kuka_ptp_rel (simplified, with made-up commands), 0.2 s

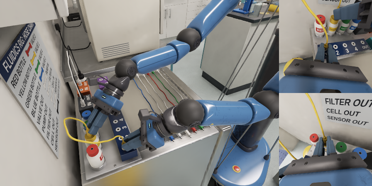R joints -18 56 38 16 -40 161, 851 73 113, 72 42 -56, 50 -87 0, 13. L joints -2 26 85 17 -57 161, 755 136 64, 78 -28 -56, -33 -94 0, 13. Torso joints 609. Base. Camera 799 458 517, -23 -75 -62, -94 35 -7

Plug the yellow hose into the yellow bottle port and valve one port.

R: PTP_REL {A1 0.03, A2 -0.03, A3 0.00, A4 0.08, A5 0.05, A6 -0.06}
R: GRIP(23.4)
L: PTP_REL {A1 -0.02, A2 0.05, A3 -0.09, A4 -0.01, A5 -0.01, A6 0.01}
L: GRIP(23.4)
